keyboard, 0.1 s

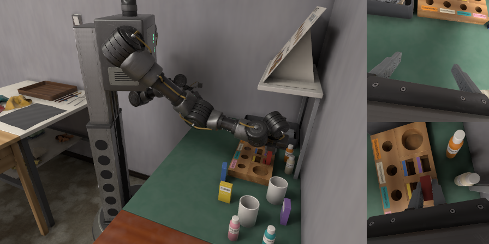R 385 579 869, 20 87 46, 92 0 -40, 18. L 103 545 1168, 55 75 -36, -54 0 -84, 110. Base. Camera 668, 1 45 89, 100 -1 0

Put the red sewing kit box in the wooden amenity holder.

R> f2 x4
